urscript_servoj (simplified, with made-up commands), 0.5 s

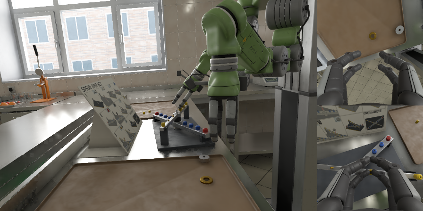R joints -45 -21 57 84 109 119 -83, 478 21 125, 60 -12 -79, -21 -98 -1, 0, tips 18 -6 147, 18 7 147, -18 10 147, -18 -8 147. L joints 46 -1 79 38 114 155 136, 399 528 148, 0 0 -100, -37 -93 0, 41, tips 19 28 146, 18 -29 146, -18 -29 146, -18 29 146. Torso joints 736. Base. Camera 537 1016 327, 3 -98 -20, -100 -2 -7
right: servoj([-0.7853, -0.3662, 1.0027, 1.4645, 1.9028, 2.0709, -1.4457])
right: rq_move(255)
right: set_thumb([0.018, -0.006, 0.147])
right: set_index([0.018, 0.007, 0.147])
right: set_middle([-0.018, 0.010, 0.147])
right: set_ring([-0.018, -0.008, 0.147])
left: servoj([0.8023, -0.0261, 1.3727, 0.6674, 1.9946, 2.6998, 2.3779])
left: rq_move(172)
left: set_thumb([0.019, 0.028, 0.146])
left: set_index([0.018, -0.029, 0.146])
left: set_middle([-0.018, -0.029, 0.146])
left: set_ring([-0.018, 0.029, 0.146])
set_torso([0.736])
set_base([0.000, 0.000, 0.0000])

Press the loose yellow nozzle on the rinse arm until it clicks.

right: servoj([-0.7817, -0.3670, 0.9832, 1.4629, 1.9173, 2.0512, -1.4296])
right: set_thumb([0.018, -0.002, 0.145])
right: set_index([0.018, 0.000, 0.144])
right: set_middle([-0.018, 0.006, 0.145])
right: set_ring([-0.018, 0.000, 0.145])
left: servoj([0.8010, -0.0222, 1.3725, 0.6639, 1.9932, 2.7008, 2.3780])
left: rq_move(171)
left: set_thumb([0.019, 0.029, 0.146])
left: set_ring([-0.018, 0.028, 0.146])
set_base([0.000, 0.000, 0.0004])
